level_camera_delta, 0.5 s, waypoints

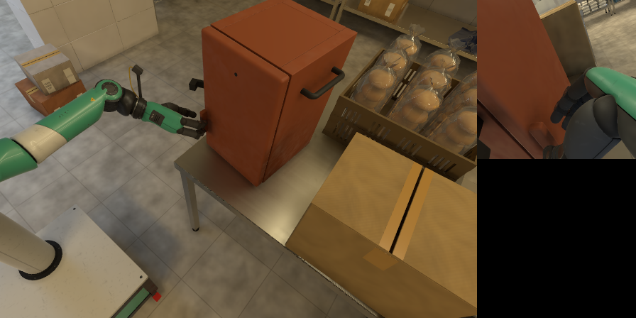R -94 648 621, 63 57 53, 64 0 -77, 36, tips 21 30 153, 29 86 154, 6 86 154. Camera 820, 5 81 59, 100 -7 0

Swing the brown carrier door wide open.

R514508511500500500474t500514501i500487501m500488500
